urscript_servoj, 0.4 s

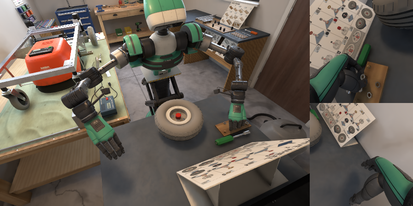R joints 76 65 -44 74 89 -78 -25, 584 -436 194, 0 0 -100, 89 46 0, 95, tips 15 -8 124, 21 102 126, 4 102 125, -12 103 122, -27 100 104. L joints 74 47 -72 91 65 -50 2, 614 153 34, 13 7 -99, -76 65 -5, 6, tips 15 -31 124, 15 -61 125, 6 -44 72, -9 -40 65, -21 -39 59. Torso joints 233. Base. Camera 939 -349 690, -70 20 -69, 34 94 -7
servoj([1.3205, 1.1388, -0.7685, 1.2876, 1.5483, -1.3548, -0.4297]) # right
rq_move(2) # right
set_thumb([0.015, -0.008, 0.124]) # right
set_index([0.021, 0.102, 0.126]) # right
set_middle([0.004, 0.102, 0.125]) # right
set_ring([-0.012, 0.103, 0.122]) # right
set_little([-0.027, 0.100, 0.104]) # right
servoj([1.2901, 0.8172, -1.2554, 1.5885, 1.1270, -0.8809, 0.0381]) # left
rq_move(239) # left
set_thumb([0.015, -0.031, 0.124]) # left
set_index([0.015, -0.061, 0.125]) # left
set_middle([0.006, -0.044, 0.072]) # left
set_ring([-0.009, -0.040, 0.065]) # left
set_little([-0.021, -0.039, 0.059]) # left
set_torso([0.233])
set_base([0.000, 0.000, 0.0000])

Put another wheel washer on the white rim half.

servoj([1.3230, 1.1390, -0.7675, 1.2873, 1.5485, -1.3570, -0.4298]) # right
set_thumb([0.015, -0.009, 0.124]) # right
set_index([0.021, 0.102, 0.125]) # right
set_little([-0.028, 0.102, 0.104]) # right
servoj([1.3897, 0.8077, -1.2546, 1.6663, 1.1613, -0.9912, 0.1023]) # left
rq_move(244) # left
set_thumb([0.015, -0.032, 0.125]) # left
set_index([0.015, -0.060, 0.125]) # left
set_middle([0.006, -0.043, 0.072]) # left
set_ring([-0.010, -0.040, 0.065]) # left
set_torso([0.232])
set_base([0.000, 0.000, -0.0006])
